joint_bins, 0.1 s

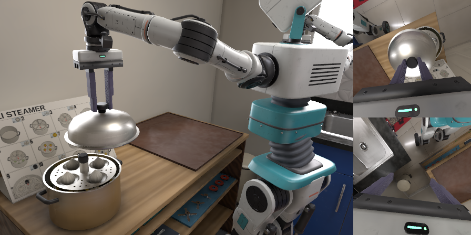R joints 146 76 -107 118 -59 115 -112, 300 -350 397, 0 0 -100, 34 94 0, 128. L joints 51 117 -47 83 106 -99 -17, 218 669 325, 0 -1 -100, -16 99 -1, 37. Torso joints 397. Base. Camera -519 868 558, 80 -51 -33, -52 -85 5

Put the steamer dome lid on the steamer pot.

128 128 128 128 128 128 128 255 129 128 123 127 127 132 127 1 128 128 128 128
